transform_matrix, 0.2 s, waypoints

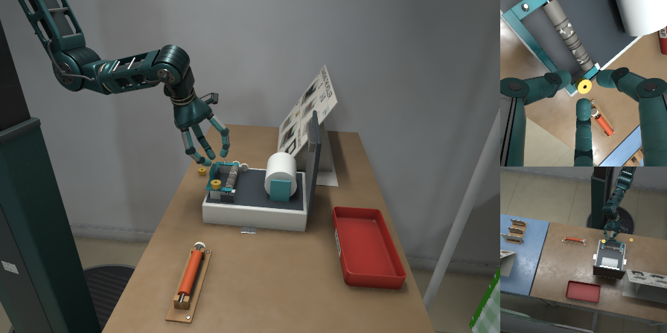R 101 -452 940, -3 -47 -88, -75 -58 33, 33, tips 0 -25 153, 22 13 152, -21 12 152. Base. Camera -606 -765 1353, 83 25 -50, 31 -95 2
matrix: 0.664 -0.747 -0.028 0.101 -0.667 -0.575 -0.473 -0.452 0.338 0.333 -0.880 0.940; gripper: 0.033; thumb: 0.000 -0.025 0.153; index: 0.022 0.013 0.152; middle: -0.021 0.012 0.152
base: 0.000 0.000 0.000

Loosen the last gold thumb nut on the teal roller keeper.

matrix: 0.257 -0.963 -0.077 0.089 -0.917 -0.218 -0.333 -0.458 0.304 0.157 -0.940 0.939; index: 0.021 0.012 0.152; middle: -0.022 0.012 0.152
